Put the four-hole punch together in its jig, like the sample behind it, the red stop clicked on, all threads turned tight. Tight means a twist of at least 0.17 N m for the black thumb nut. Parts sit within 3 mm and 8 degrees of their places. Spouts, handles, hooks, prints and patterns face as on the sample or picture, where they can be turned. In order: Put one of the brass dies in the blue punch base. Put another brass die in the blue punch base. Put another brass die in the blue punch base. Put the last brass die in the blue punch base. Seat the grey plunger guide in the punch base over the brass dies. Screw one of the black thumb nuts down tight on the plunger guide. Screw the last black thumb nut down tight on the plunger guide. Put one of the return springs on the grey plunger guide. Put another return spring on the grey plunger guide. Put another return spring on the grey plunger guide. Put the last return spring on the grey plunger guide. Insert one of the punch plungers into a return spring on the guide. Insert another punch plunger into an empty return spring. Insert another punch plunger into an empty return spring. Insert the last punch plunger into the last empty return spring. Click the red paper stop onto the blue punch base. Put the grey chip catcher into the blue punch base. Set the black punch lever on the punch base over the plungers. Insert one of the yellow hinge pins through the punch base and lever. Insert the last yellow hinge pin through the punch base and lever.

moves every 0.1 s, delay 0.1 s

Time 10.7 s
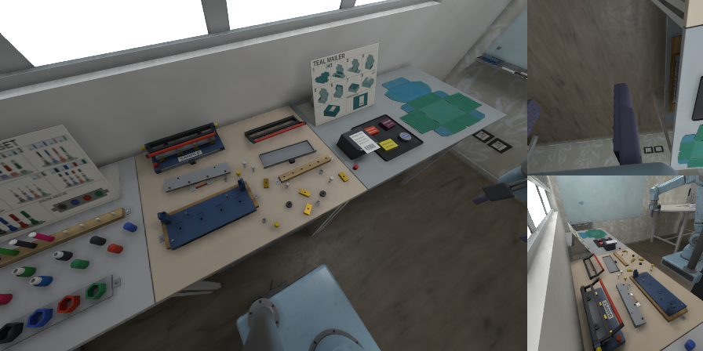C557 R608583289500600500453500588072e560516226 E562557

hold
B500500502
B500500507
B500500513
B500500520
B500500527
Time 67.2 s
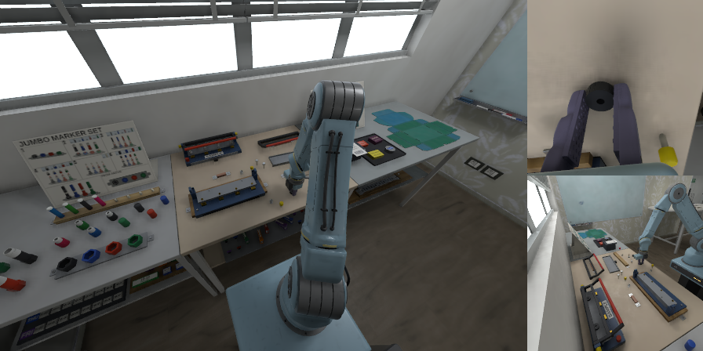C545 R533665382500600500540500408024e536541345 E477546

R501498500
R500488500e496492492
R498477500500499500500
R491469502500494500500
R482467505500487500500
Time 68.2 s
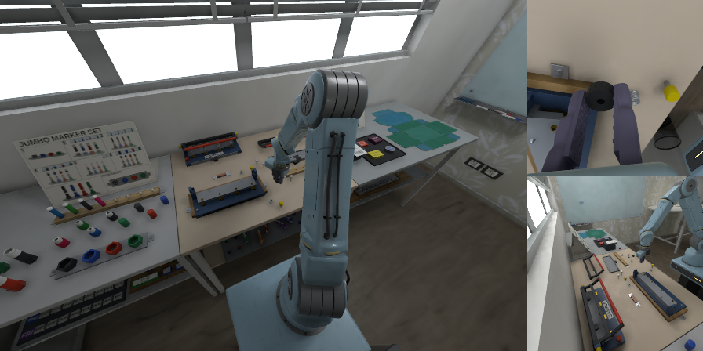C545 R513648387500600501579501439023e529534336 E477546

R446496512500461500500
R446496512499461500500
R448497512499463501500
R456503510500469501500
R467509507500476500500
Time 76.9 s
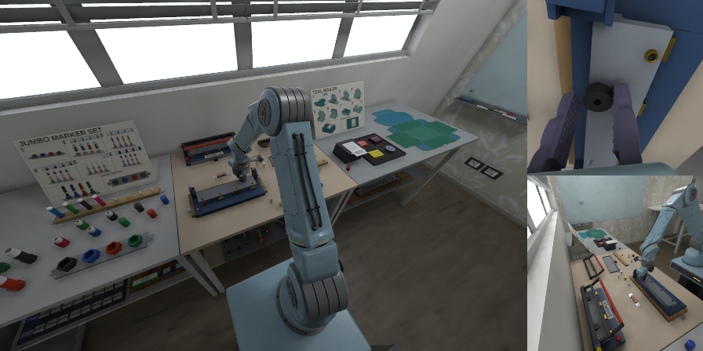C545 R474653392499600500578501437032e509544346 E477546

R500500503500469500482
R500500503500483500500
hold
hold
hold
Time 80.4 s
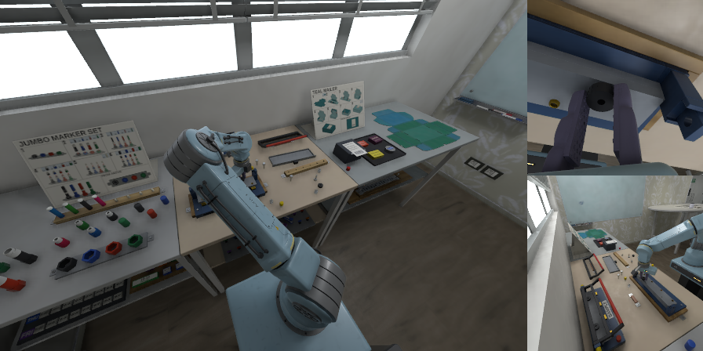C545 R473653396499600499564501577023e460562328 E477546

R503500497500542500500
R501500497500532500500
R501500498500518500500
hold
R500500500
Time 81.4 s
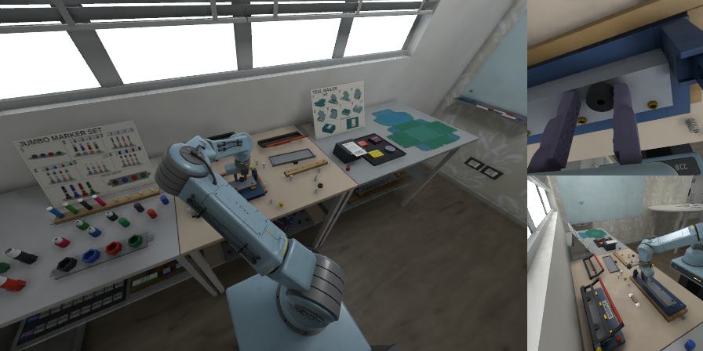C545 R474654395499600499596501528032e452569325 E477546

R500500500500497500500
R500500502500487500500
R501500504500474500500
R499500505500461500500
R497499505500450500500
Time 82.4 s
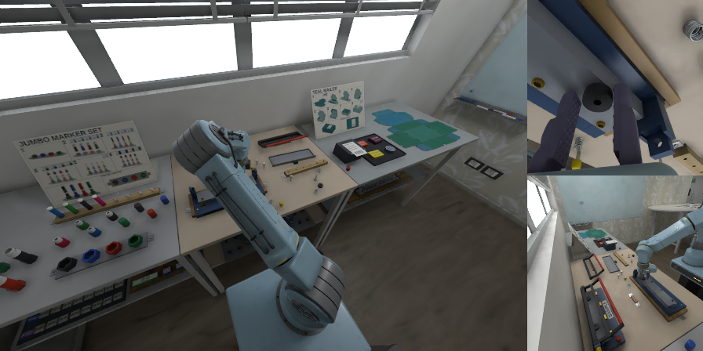C545 R471653398500600499486501599032e467556331 E477546

R494500498500446499500
R494500497500445500500
R495500496500446500500
R496500494500446500500
R498500493500446500500
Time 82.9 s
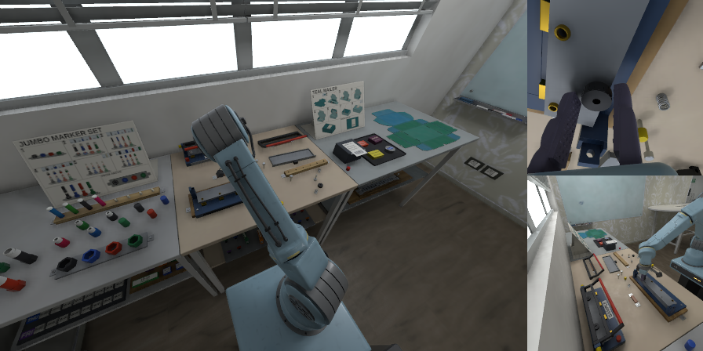C545 R468653396500600500407500537032e478550334 E477546

R500500493500446500500
R500500493500446500500
R502500494500446500500
R503500494500446500500e518494505
R504500495500446500500
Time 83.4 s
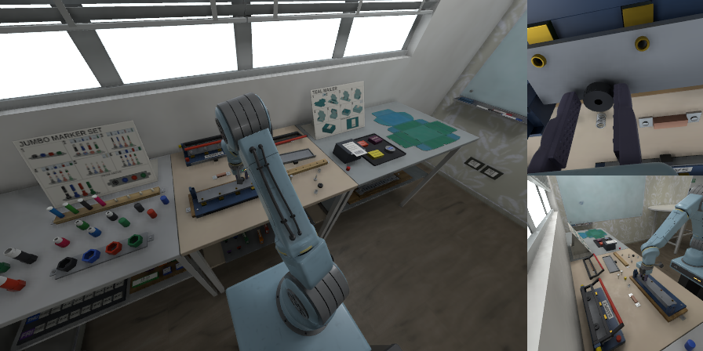C545 R468653393500600500415500447032e487546337 E477546

R505500495500446500500
R507500497500446500500
R506500498500446500500
R506500499500446500500
R507500501500446500500
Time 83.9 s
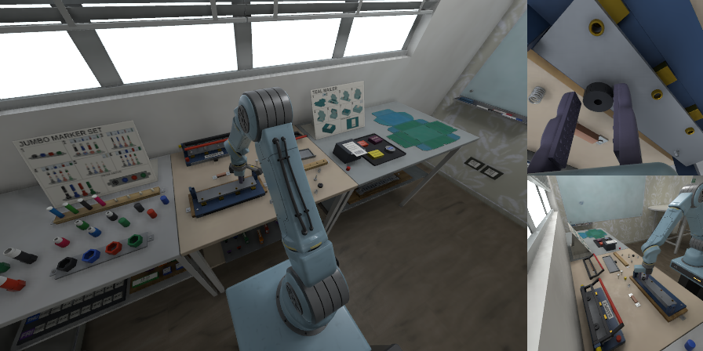C545 R471653391499600500502500400032e499544341 E477546

R507500503500445500500
R506500504500445500500
R505500505500446500500
R504500505500447500500
R501500504500456501500
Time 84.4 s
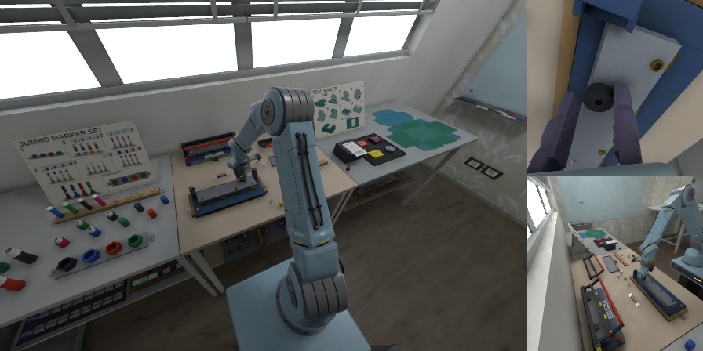C545 R475653393500600500588500452032e511545347 E477546

R499500504500467501482e508504506
R499500502500482500500
hold
R500500500
hold
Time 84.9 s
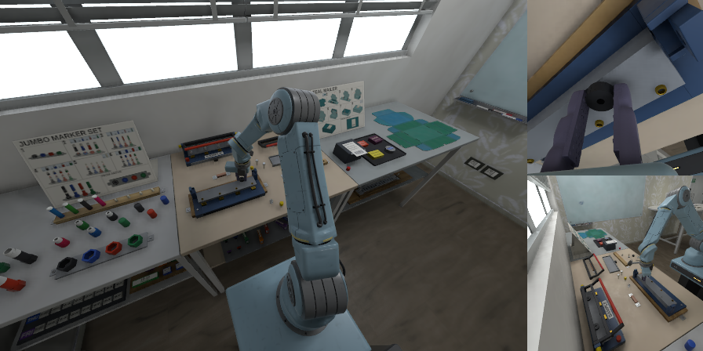C545 R474653394499600500600501491023e515547349 E477546

hold
R501500500500503500500
R500500499500513500500
R499500498500526500500
R498500497500540500500
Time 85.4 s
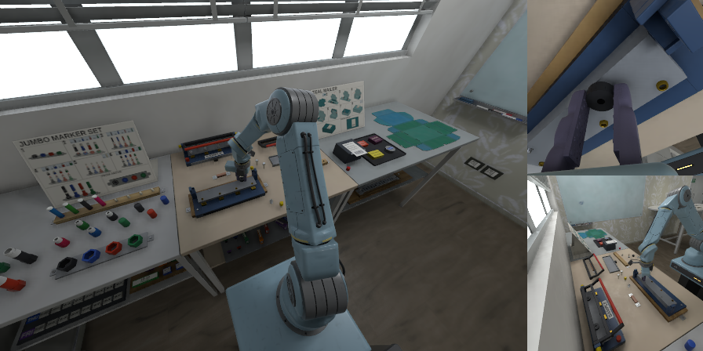C545 R474653394499600500597501477023e514546349 E477546

R498500496500550500500
R497500497500553500500
R496500497500554500500
R495500498500554500500
R495500499500555500500
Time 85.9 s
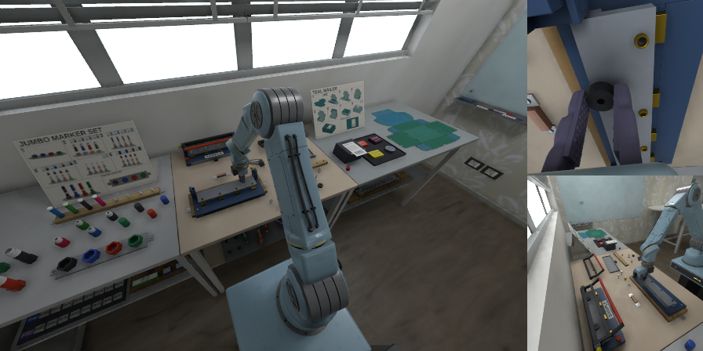C545 R472653392499600500537501407023e505544344 E477546

R495500501500554500500
R495500502500555500500
R495500503500555500500
R496500504500555500500
R497500505500554500500e476506492
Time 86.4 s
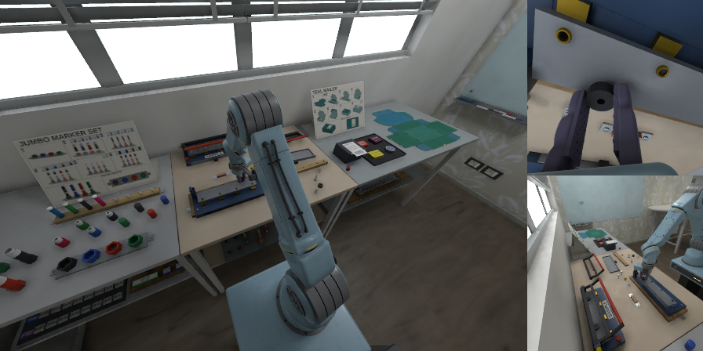C545 R470653392500600500437500422023e494544339 E477546

R498500505500554500500
R499500506500555500500
R500500506500555500500
R501500506500554500500
R502500506500554500500
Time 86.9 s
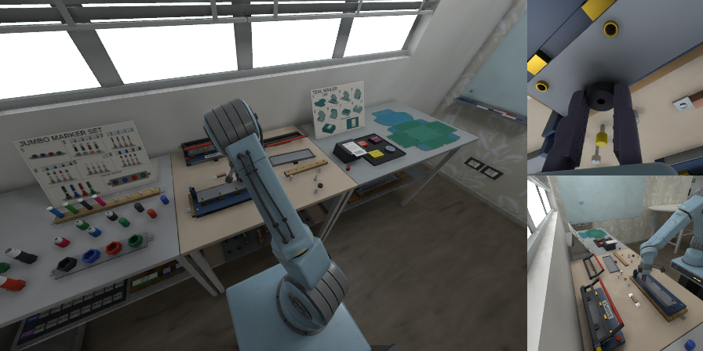C545 R469653395500600500401501515023e481548335 E477546

R503500505500554500500
R504500505500554500500
R505500504500553500500
R505500503500554500500e479513493
R506500502501555500500e478515492
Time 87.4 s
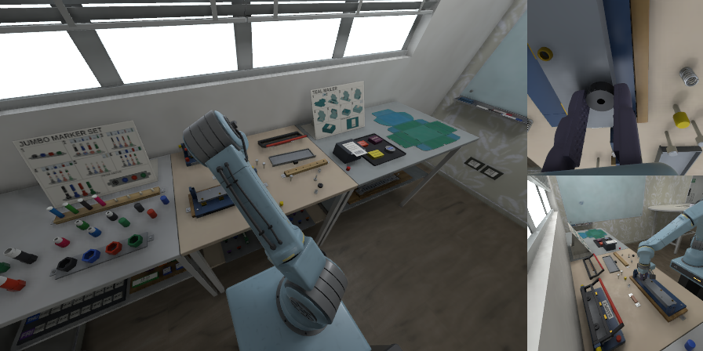C545 R470654397500600499463501593023e471554332 E477546

R506500501501554500500e479515493
R505500499501554500500
R505500498500555500500
R504500497500554500500
R504500497500553500500
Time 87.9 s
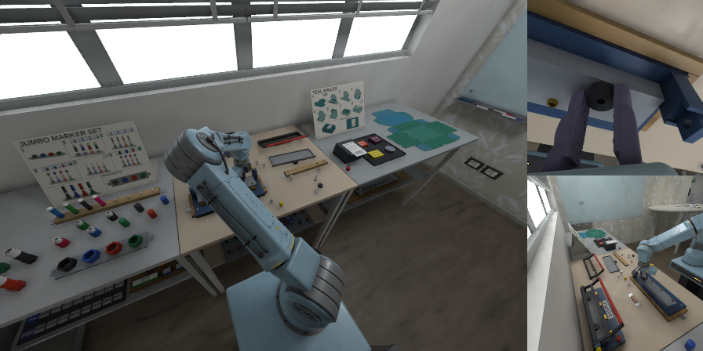C545 R473654396499600499562501578023e460562328 E477546

R502500497500544500500
R501500498500533500500
R501500499500518500500
hold
R500500500
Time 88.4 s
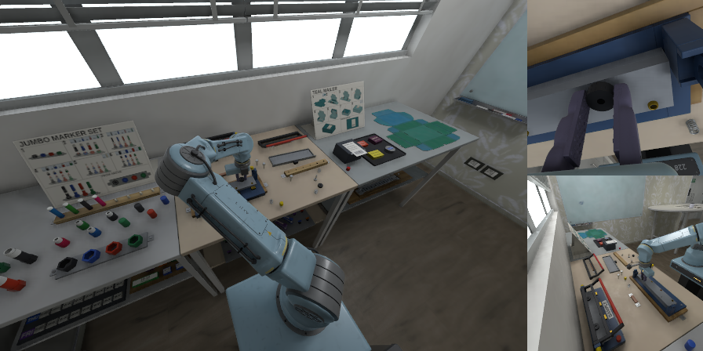C545 R474654395499600499596501528023e452569325 E477546

hold
R500500500500500500510
R500500500500500500509
hold
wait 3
R500500500500498500500
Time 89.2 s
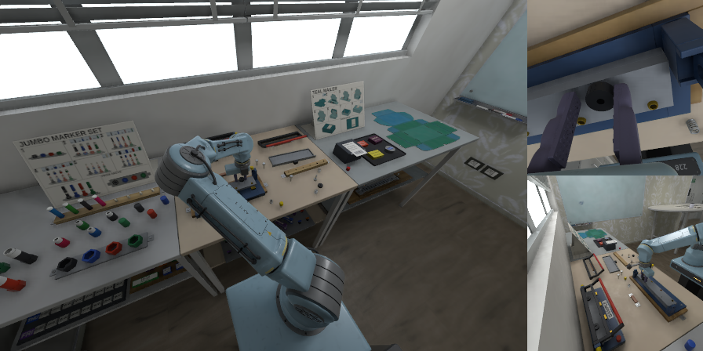C545 R474654395499600499596501528032e452569325 E477546

R501500502500487500500
R501500504500474500500
R499500505500461500500
R496499504500451500500
R496500503500447500500
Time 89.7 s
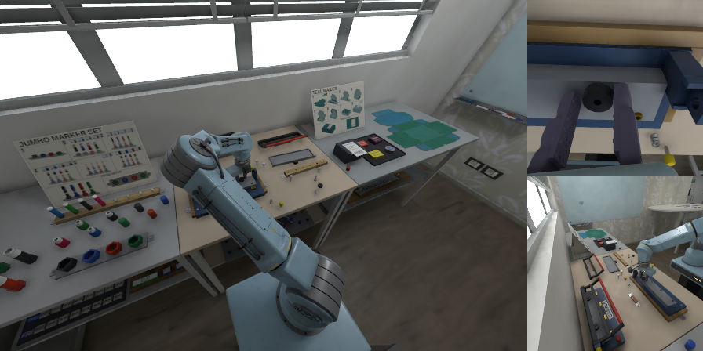C545 R474654397499600499573501569032e457565327 E477546

R495500503500447500500
R493500502500447500500e516488506
R493500501500446500500
R494500499500446500500
R495499498500446500500
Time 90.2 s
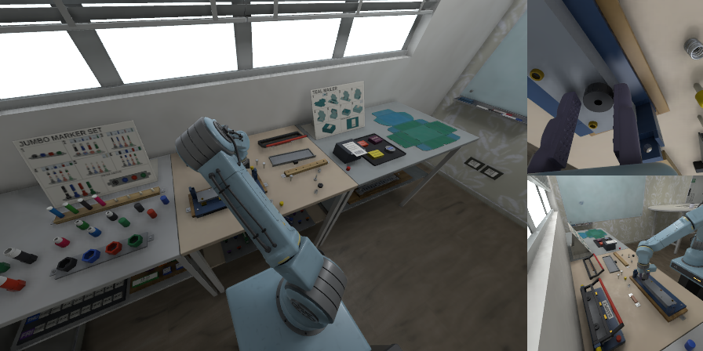C545 R471654398500600499478501597032e467557331 E477546

R494499497500447500500
R495500496500447500500
R497500494500447500500
R497500493500447500500
R498500493500447500500
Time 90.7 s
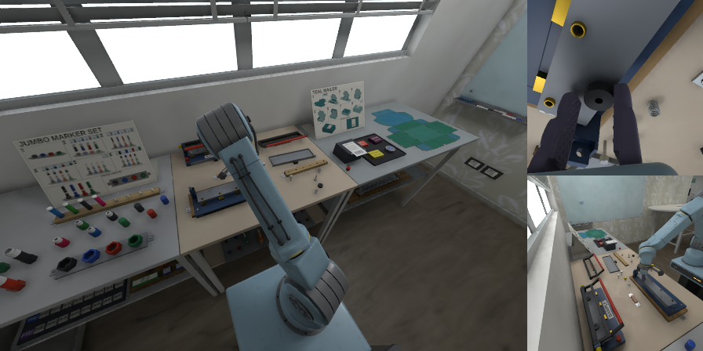C545 R468653395500600500405500531032e478550334 E477546

R500500494500447500500
R502500494500446500500
R503500494500446500500
R504500494500446500500
R505500495501446500500e518495505
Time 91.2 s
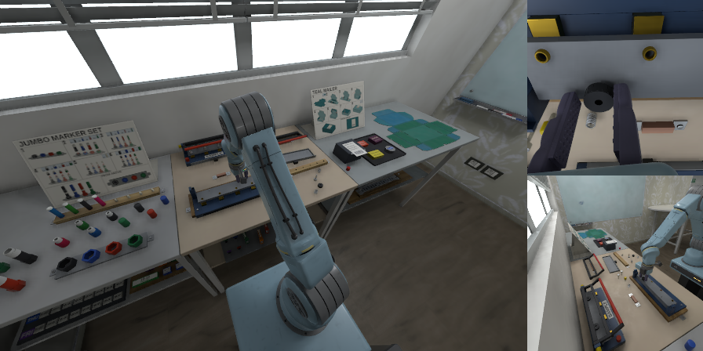C545 R469653392500600500424500435032e489546338 E477546

R506500496500447500500
R506500498500447500500
R507500500500447500500
R507500500500446500500
R506500502500447500500
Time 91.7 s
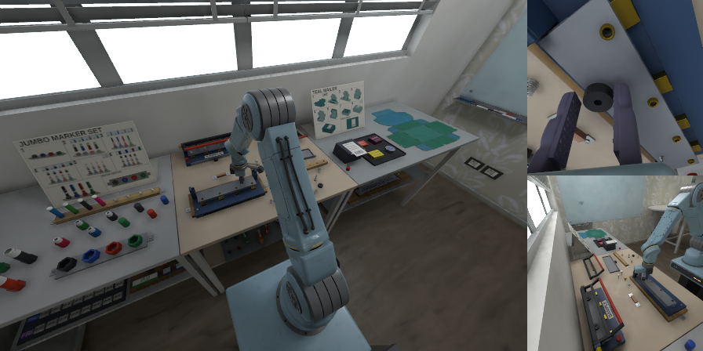C545 R472653391500600500518500402032e500544342 E477546

R506500503500447500500
R505500504500447501500
R504500505500448501500
R502500505500457500500
R499500504500468500482
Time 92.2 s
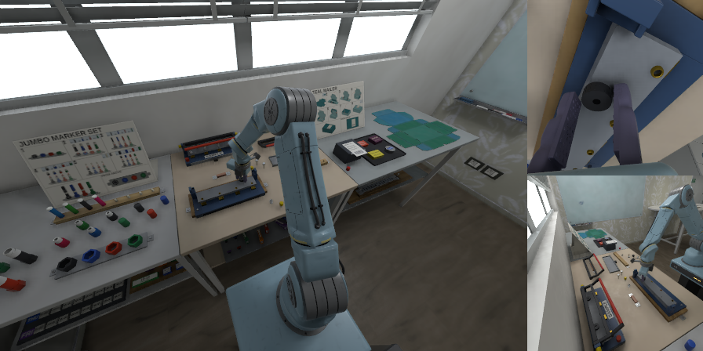C545 R475653393499600500592501461032e512545348 E477546

R499500502500483500500
hold
hold
hold
hold
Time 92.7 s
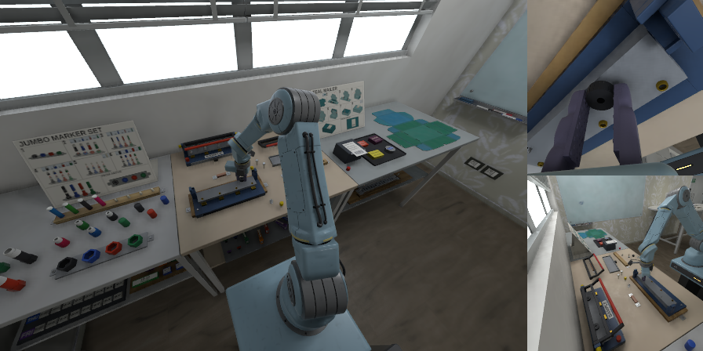C545 R474653394499600500599501483023e515547350 E477546

R501500500500502500500
R500500499500513500500
R500501498500526500500
R499501497500539500500e483495491
R498501496500549500500
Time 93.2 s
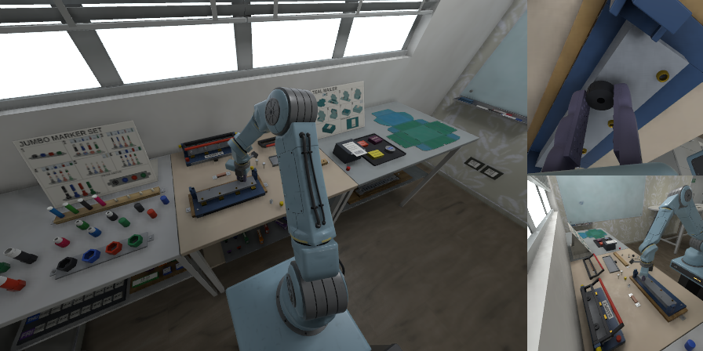C545 R474653393499600500590501457023e513546349 E477546

R497501497500554500500
R496501497500555500500
R496501498500554500500
R496501499500554500500
R496501501499554500500
